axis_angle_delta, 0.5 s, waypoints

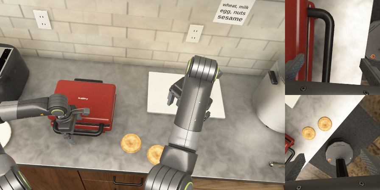R 608 75 466, 0 0 -100, 0 -100 0, 110. L 379 412 143, 15 -10 -98, -71 -71 -3, 110. Camera 197 -105 1137, 43 39 -81, 74 -67 8

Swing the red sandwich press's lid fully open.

right position: 0.0 0.0 0.0
left position: 1.2 0.1 -5.0; rotation: -0.85 0.53 0.02 0.1; gripper: 4.4
